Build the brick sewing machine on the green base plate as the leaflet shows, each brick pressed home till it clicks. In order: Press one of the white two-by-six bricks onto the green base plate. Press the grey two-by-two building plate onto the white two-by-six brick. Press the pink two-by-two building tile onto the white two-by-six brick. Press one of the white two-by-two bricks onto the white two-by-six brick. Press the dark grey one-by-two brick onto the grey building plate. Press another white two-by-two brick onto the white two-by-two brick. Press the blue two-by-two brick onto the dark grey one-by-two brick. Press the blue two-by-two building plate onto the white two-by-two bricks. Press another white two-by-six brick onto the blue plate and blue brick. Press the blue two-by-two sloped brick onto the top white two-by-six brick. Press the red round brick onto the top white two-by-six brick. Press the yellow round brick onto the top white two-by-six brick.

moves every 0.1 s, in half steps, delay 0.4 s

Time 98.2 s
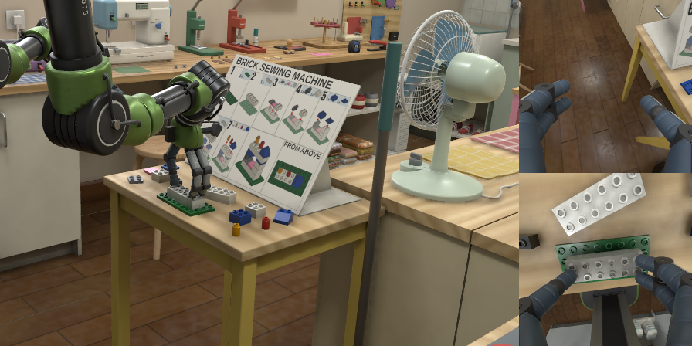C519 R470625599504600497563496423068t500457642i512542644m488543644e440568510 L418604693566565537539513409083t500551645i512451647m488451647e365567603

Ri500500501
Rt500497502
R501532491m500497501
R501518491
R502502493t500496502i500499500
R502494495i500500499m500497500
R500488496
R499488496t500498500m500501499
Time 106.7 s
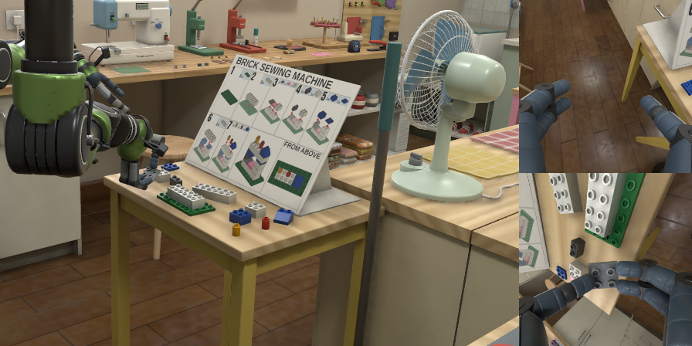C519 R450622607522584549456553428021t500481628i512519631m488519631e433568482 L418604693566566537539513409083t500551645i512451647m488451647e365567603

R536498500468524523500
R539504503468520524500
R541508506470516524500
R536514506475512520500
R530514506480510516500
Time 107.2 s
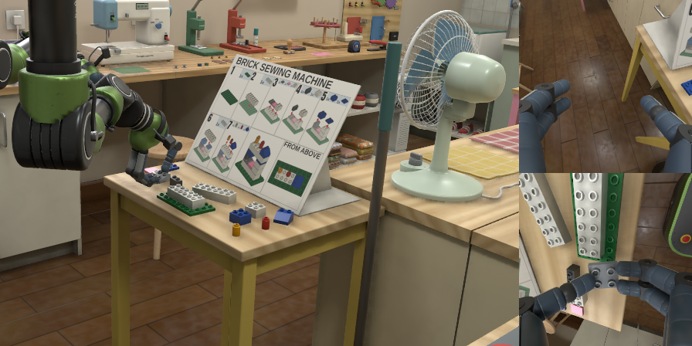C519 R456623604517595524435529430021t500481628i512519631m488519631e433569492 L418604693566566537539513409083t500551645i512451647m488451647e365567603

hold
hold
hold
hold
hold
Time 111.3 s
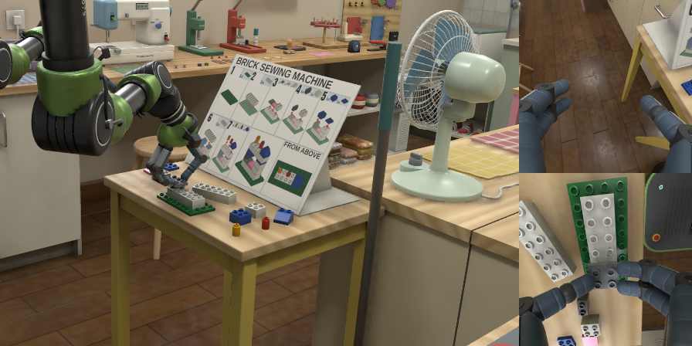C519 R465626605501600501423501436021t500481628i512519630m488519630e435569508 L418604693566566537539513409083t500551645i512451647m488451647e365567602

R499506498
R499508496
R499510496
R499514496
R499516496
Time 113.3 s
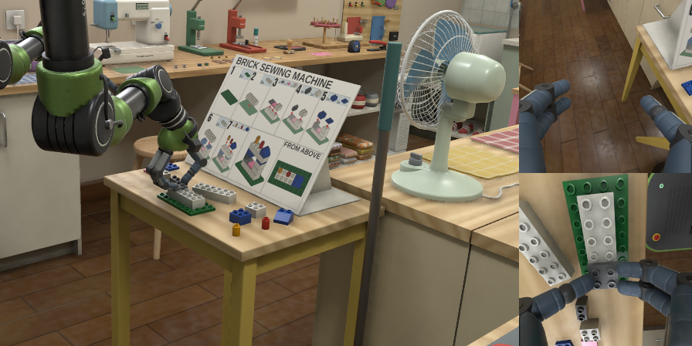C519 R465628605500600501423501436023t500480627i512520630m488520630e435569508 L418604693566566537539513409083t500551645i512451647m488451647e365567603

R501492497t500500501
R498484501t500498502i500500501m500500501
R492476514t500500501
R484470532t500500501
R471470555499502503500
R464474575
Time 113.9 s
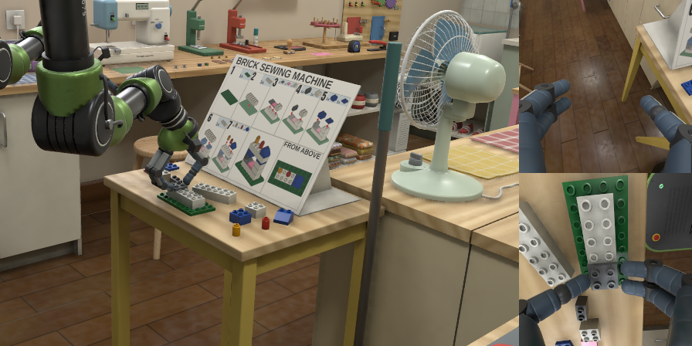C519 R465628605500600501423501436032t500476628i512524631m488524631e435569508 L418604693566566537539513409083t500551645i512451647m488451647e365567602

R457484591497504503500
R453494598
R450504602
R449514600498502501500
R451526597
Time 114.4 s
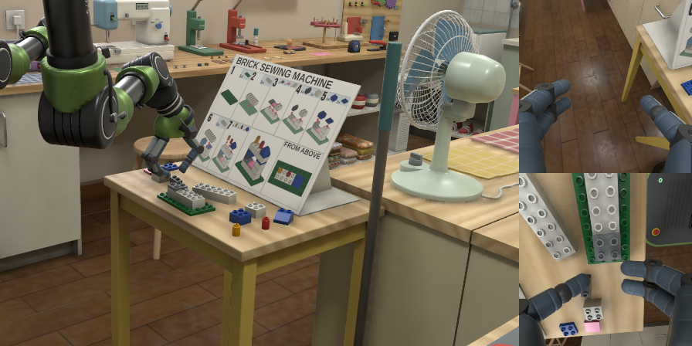C519 R461623613499600500423500437032t500475629i512524631m488524631e436567516 L418604693566566537539513409083t500551645i512451647m488451647e365567602

R455534591499502503500
R462534576501502502500
R472528557
R482516532
R492506512
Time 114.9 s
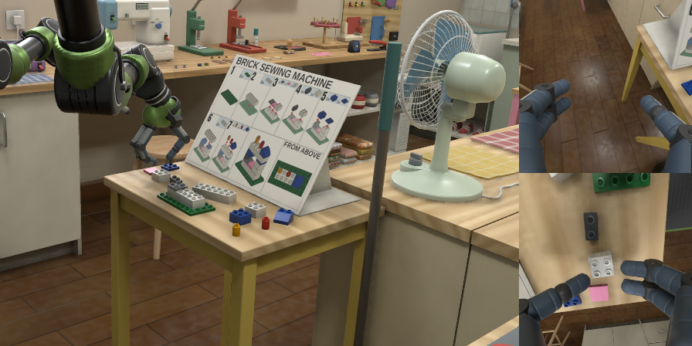C519 R451624635499600498422498438032t500475629i512524631m488524631e435559539 L418604693566566537539513409083t500551645i512451647m488451647e365567602

hold
hold
hold
hold
R499504496
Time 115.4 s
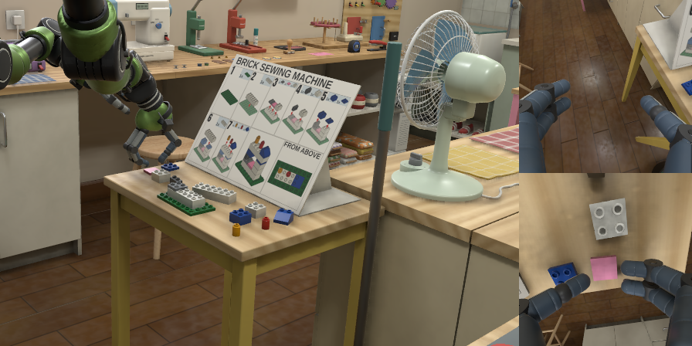C519 R445630647498600498421497439032t500475629i512524631m488524631e433549554 L418604693566566537539513409083t500551645i512451647m488451647e365567602

R499510496
R498518494
R500522496
R500520496
R501514497
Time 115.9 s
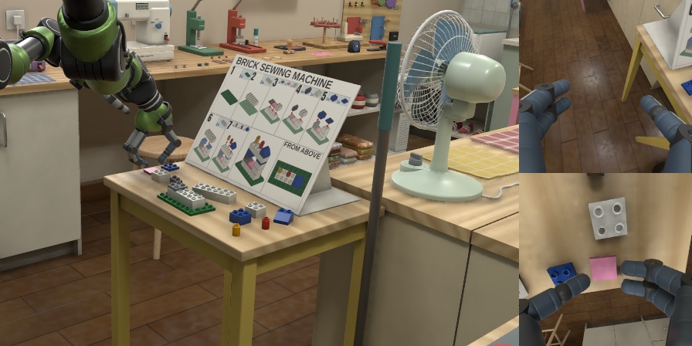C519 R445631647498600498421497439032t500475629i512524631m488524631e433549554 L418604693566566537539513409083t500551645i512451647m488451647e365567602

R499506498
hold
hold
Rt500504500i500495499m500495499
Rt500505500
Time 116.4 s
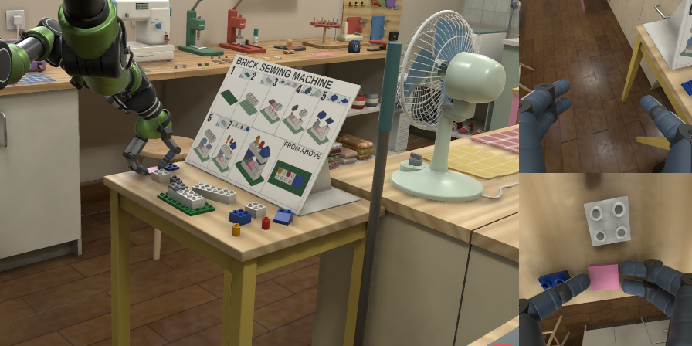C519 R445635647498600498421497439032t500475629i512524631m488524631e433548556 L418604693566566537539513409083t500551645i512451647m488451647e365567602

Ri500495500m500495500
Rt500501500i500499500m500499500
Rt500503498i500498499m500498499
hold
Rt500504498i500497499m500497499
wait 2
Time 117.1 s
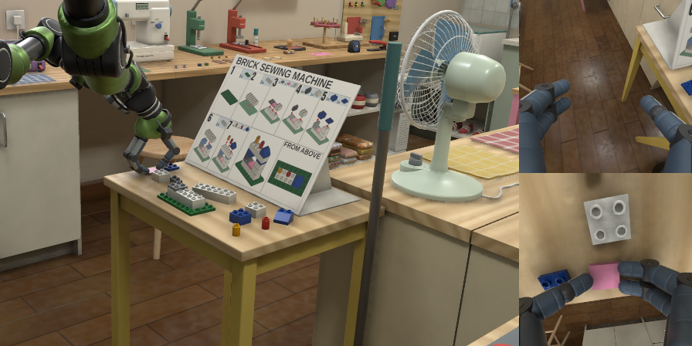C519 R445635647498600498421497439026t500478630i512521631m488521631e433548556 L418604693566566537539513409083t500551645i512451647m488451647e365567602

hold
R500498496
hold
R501498497
R501498497
R501496497t500502500i500497499m500497499
R499490498t500503500i500496499m500496499
R499484498t500504499
R499474498t500505498i500496499m500496499
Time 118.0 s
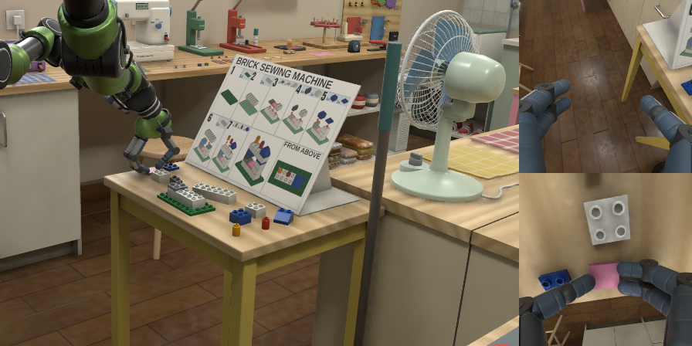C519 R445634647498600498421497439022t500481628i512520630m488520630e433548556 L418604693566566537539513409083t500551645i512451647m488451647e365567602

R502464493t500506497i500495498m500495498
R508454482t500507497
R517448464t500508496m500494497
R528444443i500494498
R539444426499498498500
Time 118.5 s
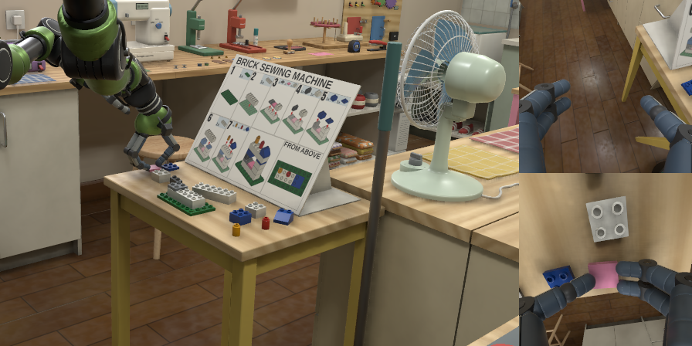C519 R445632647498600498421497439021t500481629i512519631m488519631e433549555 L418604693566566537539513409083t500551645i512451647m488451647e365567602

R546448411501498497500t500509495i500493497m500493497
R550454405
R551466400501498497500t500510494i500492496m500492496
R553476400
R552486398499498498500t500511493i500491496m500491496
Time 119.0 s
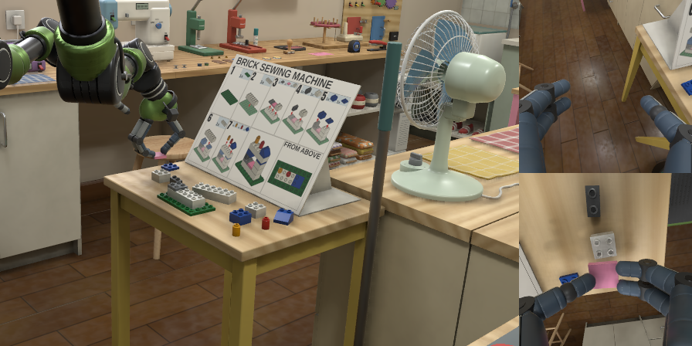C519 R450621637498600499421498438021t500481629i512519631m488519631e434557543 L418604693566566537538513409083t500551645i512451647m488451647e365567602

R551494400
R549504403501498497500t500512493i500490496m500490496
R546514411
R538526424501498497500t500513492i500489495m500489495
R530536442
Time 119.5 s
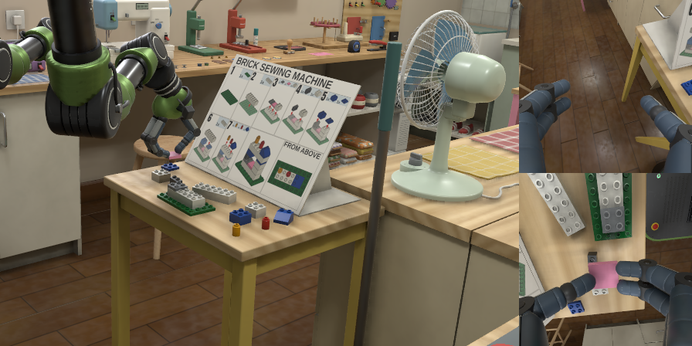C519 R461614616500600500422499437021t500481628i512519631m488519631e436566522 L418604693566566537538513409083t500551645i512451647m488451647e365567602

R518542463t500514491
R508542482
R502536495t500515491i500488494m500488494
R499526498
R499514498t500516490i500487494m500487494
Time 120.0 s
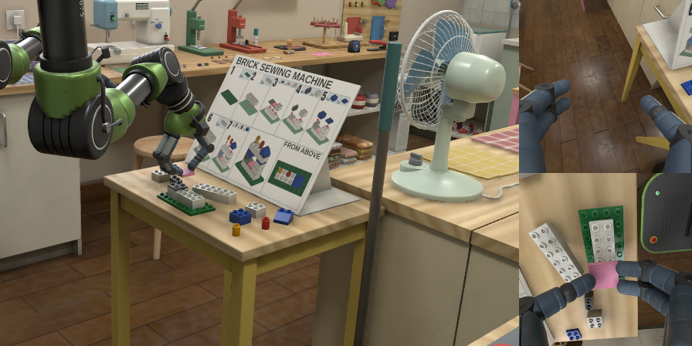C519 R469618601501600500423501436021t500481628i512519631m488519631e435569505 L418604693566566537539513409083t500551645i512451647m488451647e365567602

hold
hold
hold
hold
R500500500499500503500
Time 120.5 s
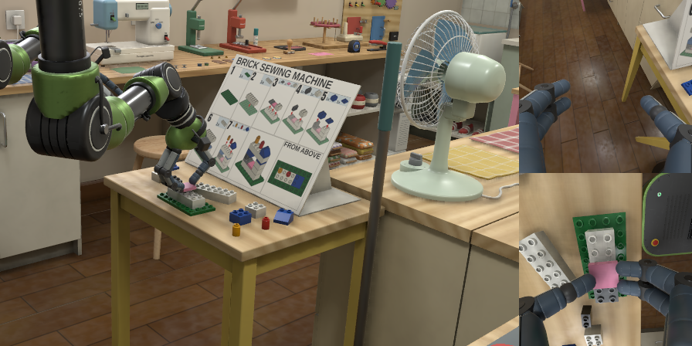C519 R470625599501600500423501436021t500481628i512519631m488519631e435569503 L418604693566566537539513409083t500551645i512451647m488451647e365567603

R500500500497500503500
R500502500
R500502500
R501504497
R501504497
R501506497
R499506498
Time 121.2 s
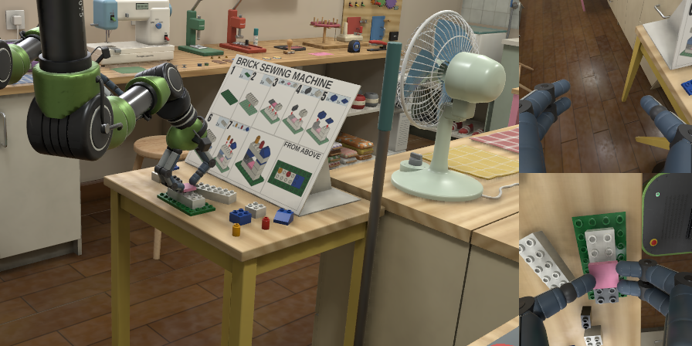C519 R470626599500600499423499436021t500481628i512519631m488519631e435569504 L418604693566566537539513409083t500551645i512451647m488451647e365567602

R499506498
R499508498
R499510496
R499512496
R499514496
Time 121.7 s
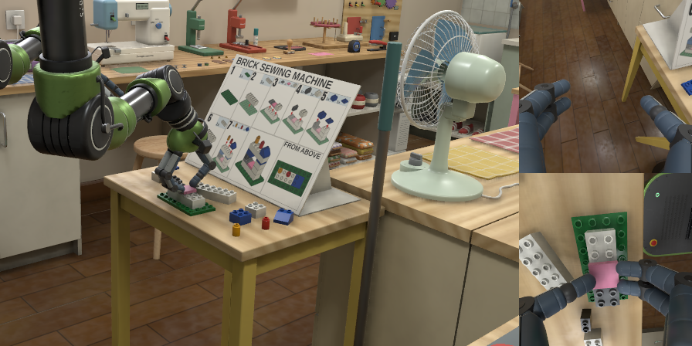C519 R470627599499600499423499436021t500481628i512519631m488519631e435569505 L418604693566566537539513409083t500551645i512451647m488451647e365567602

R499518496
R499516496
R498518494
hold
hold
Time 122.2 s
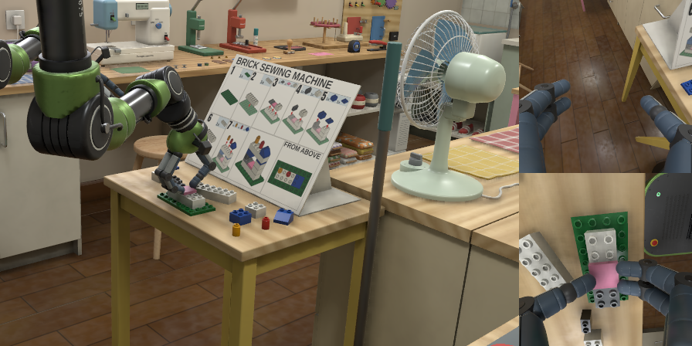C519 R470628599500600499423499436021t500481628i512519631m488519631e435569505 L418604693566566537539513409083t500551645i512451647m488451647e365567603

R499512496
R499506496t500512493i500489495m500489495
R499502496t500504498i500496499m500496499
R499500496t500499500i500501500m500501500
Rt500498500i500502500m500502500
Rt500496500i500504500m500504500
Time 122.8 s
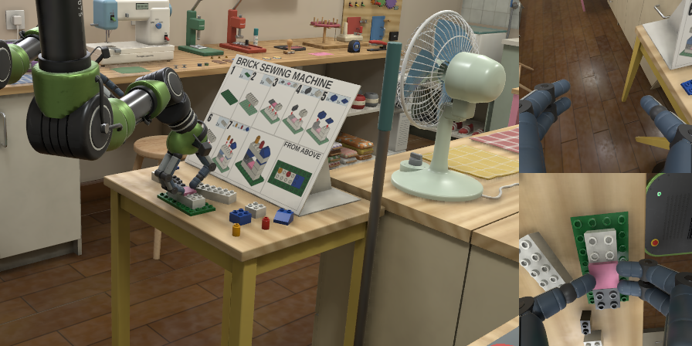C519 R470628599500600499423500436021t500481628i512520631m488520631e435569505 L418604693566566537539513409083t500551645i512451647m488451647e365567603

Rt500495500i500505500m500505500
Rt500493501i500505500m500505500
Rt500495502i500503500m500503500
Rt500499502i500499500m500499500 L502498495t500495500i500503499m500503499
R499494498t500501501i500499500m500499500 L512498485500498500500t500487492i500511492m500511492
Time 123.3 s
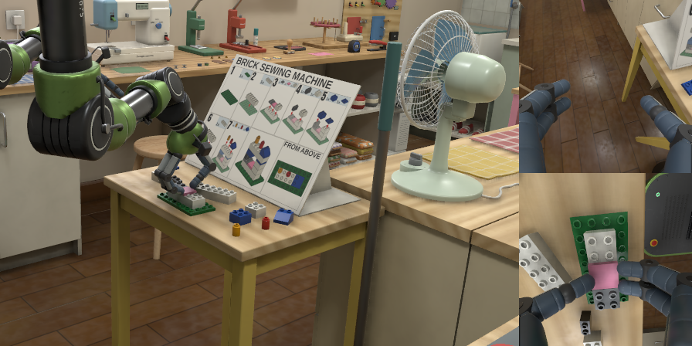C519 R470628599499600499423499436024t500480627i512521631m488521631e435569505 L418604693566566537539513409083t500551645i512451647m488451647e365567603

R499486498 L525498469500496500500t500487491i500511491m500511491
R499476498 L543498450498494501500t500486485i500514485m500514485
R502466495t500504500i500496500m500496500 L557498434497492499500t500492494i500506496m500506496
R510456481500504500500t500502499i500498499m500498499 L567498422496490500500t500495499i500504499m500504499
R521448465500512500500t500508497i500494498m500494498 L573498415497490499500t500499497i500501497m500501497
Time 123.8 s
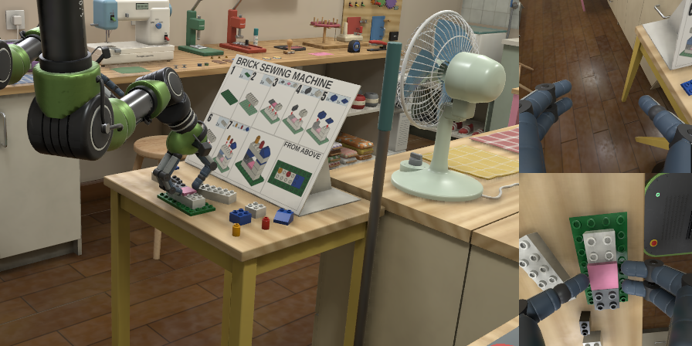C519 R470628599499600499423499436033t500474629i512524631m488524631e435569504 L419604693566566537539513409074t500546644i512455645m488455645e365567602

R536442442500520500500t500502500i500499500m500499500 L576498412497490499500t500498496i500502495m500502495
R546440423500526500500t500506498i500495499m500495499 L578498410497490499500t500499496i500502495m500502495
R555442407500532500500t500499502i500499501m500499501 L578498410497490499500t500501500i500499500m500499500
R559444399500534500500t500503499i500498499m500498499 L578498410497490499500t500492497i500507498m500507498
R562450396498536501500t500498502i500501501m500501501 L576498412496490500500t500499499i500501499m500501499
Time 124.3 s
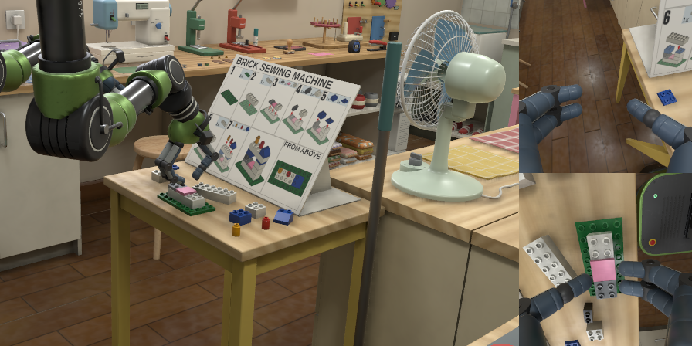C519 R471621597499600499421499438026t500478628i512521630m488521630e435569503 L430604679563567540544511411048t500532634i512467635m488467635e364569589

R564454396498536501500 L576498412496490500500t500494497i500505498m500505498
R564466396497536499500 L576498412497490497500t500503501i500499500m500499500
R565476397499536498500 L576498412497490497500t500502501
R564488396497536499500 L576498412497490499500
R564494396497536499500 L576498412496490500500
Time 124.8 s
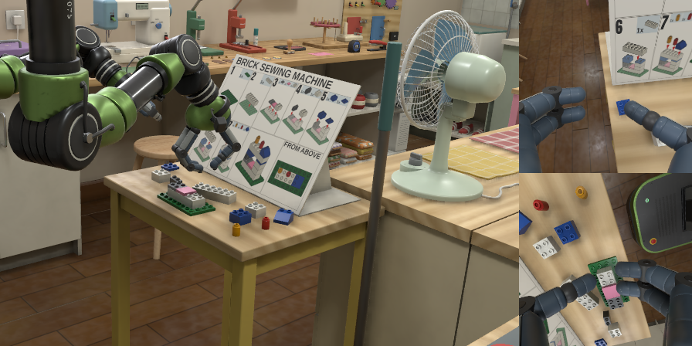C519 R482608578499600500410499457019t500482628i512518630m488518630e432569493 L447604660559568543551510415038t500527629i512472630m488472630e360569577

R564498396497536499500 L576504412496490500500
R564500396499536498500 L577508414497490497500
R562500396499536498500 L576518412497490497500
R562500396499536498500 L576526412497490499500
R560498401497536499500 L576536412496490500500
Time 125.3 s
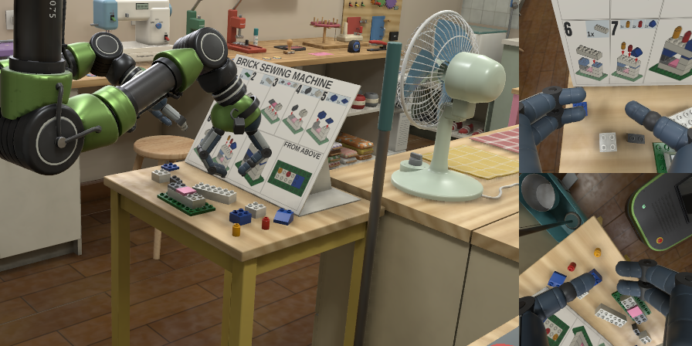C519 R496603555498600500401498483022t500480630i512519630m488519630e426569488 L463604641555569546558507419041t500530629i512472630m488472630e355569575

R557500406497534499500 L578540412496490500500
R548500423497528499500 L576546412496490500500
R537500439499520498500 L576548412495490498500
R520500463499512498500 L576548412497490497500
L574546413497490497500
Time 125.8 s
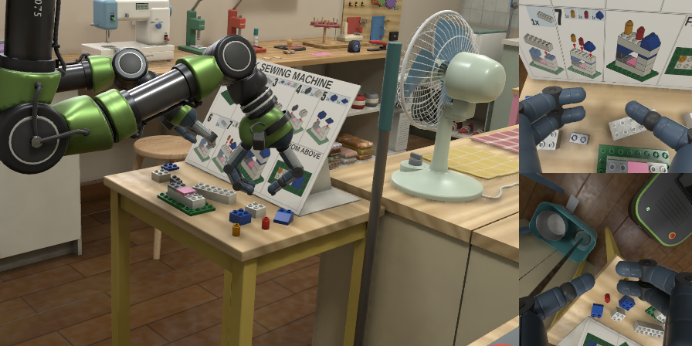C519 R509603533498600500401498510022t500480630i512519630m488519630e422568489 L480608622551570549565505424041t500530629i512472630m488472630e358569580

L573542415496492500500
L567536422496492500500
L557526434496494500500
L541518449497494499500
L523510470
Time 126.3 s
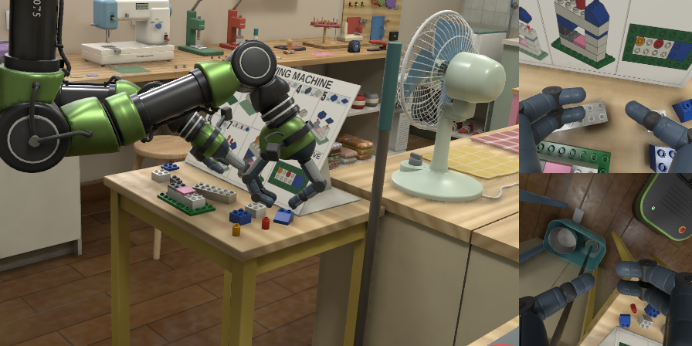C519 R516603521499600500403499524022t500480630i512519630m488519630e423569492 L497619604548571552571503430041t500530629i512472630m488472630e372569582

L510504486
hold
L497498499
hold
hold
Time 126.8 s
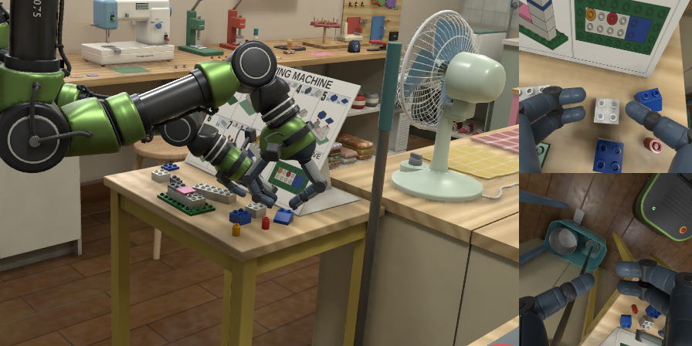C519 R517604521499600500403499525022t500480630i512519630m488519630e423569492 L508625590545572553575502434041t500530629i512472630m488472630e385566579

hold
hold
R496498501 L497498503
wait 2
R496498501
hold
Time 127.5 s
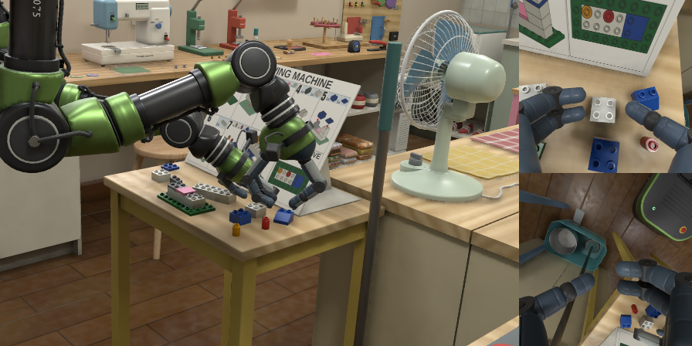C519 R517604521499600500403499525022t500480630i512519630m488519630e423569492 L508625590545572552575501434041t500530629i512472630m488472630e386566579

hold
L497508499
L497516499
L497528499
L498534501t500496500i500504500m500504500
L498532501t500495500i500505500m500505500
L498522501t500495500
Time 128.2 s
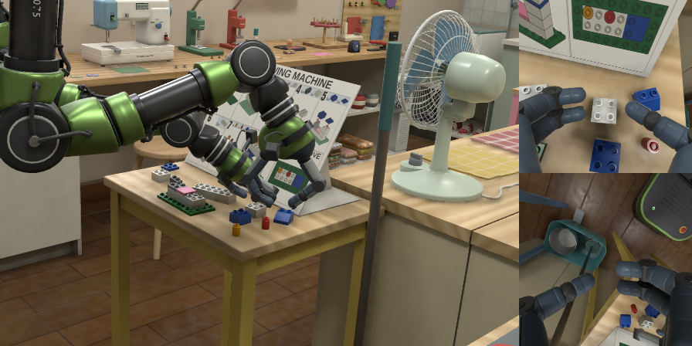C519 R516603521499600500403499525022t500480630i512519630m488519630e423569492 L508625590545572552575501434041t500530629i512472630m488472630e386566579

Lt500495500i500505500m500505500
Lt500495500i500504500m500504500
Lt500495500i500505500m500505500
Lt500501500i500504500m500499500
Lt500499499i500500501m500501500
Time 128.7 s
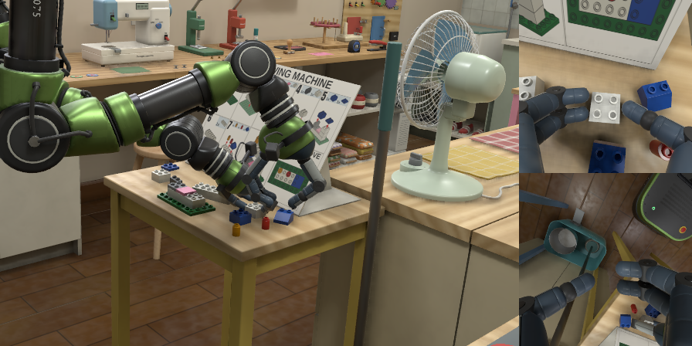C519 R516603521499600500403499524022t500480630i512519630m488519630e423569492 L508632590545572552575501434033t500525629i512476630m488476630e387566579

Lt500492496i500504498m500505498
Lt500485492i500508496m500511496
Lt500482489i500513493m500514493
L494492500496500495500t500484491
L487484500491500488500
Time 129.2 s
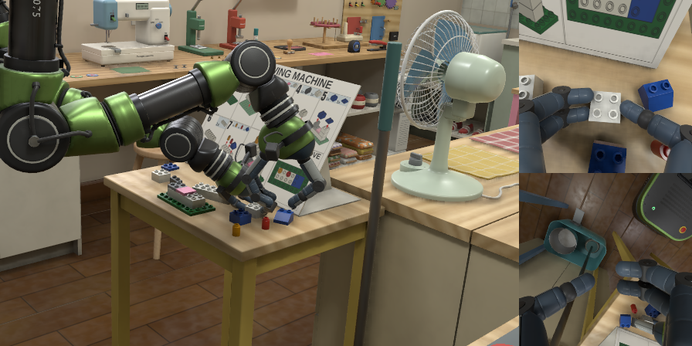C519 R516603521499600500403499524022t500480630i512519630m488519630e423569492 L508632590545572552575501434028t500524630i512479631m488477631e388566579

L482474502486500480500t500486493i500515492m500515493
L475466503481500473500
L474458503481498465500
L470454505479494461500
L470454505482490458500
